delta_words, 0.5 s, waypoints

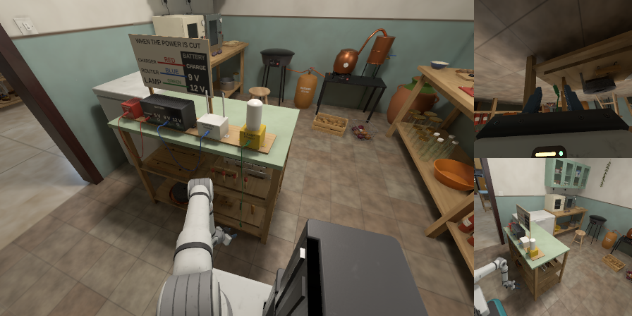R -32 1101 585, 49 69 53, -73 0 68, 45. Base. Head -75 40. Camera 1369, 0 64 77, 100 0 0

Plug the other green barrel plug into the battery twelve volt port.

R right 35 down 25 away 48 tipnear 4 ccw 1 tipright 13 close 4 B500500500 E501500
